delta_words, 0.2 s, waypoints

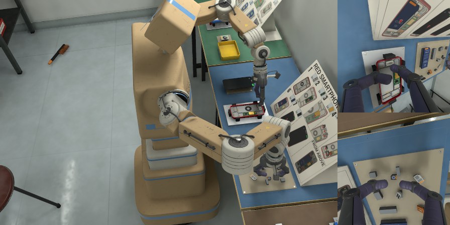R 298 1173 628, 5 100 0, -99 5 11, 22, tips 0 -20 130, 0 19 131. L 320 1142 979, 3 88 -47, 8 -47 -88, 0, tips 0 0 146, 0 -11 109. Base. Camera 1201, -7 77 64, 100 9 0

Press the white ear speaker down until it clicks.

R down 3 away 1 tipaway 0 open 1t500500500i500500500 L right 2 down 3 tipaway 0t500501500i500500500 B500500500
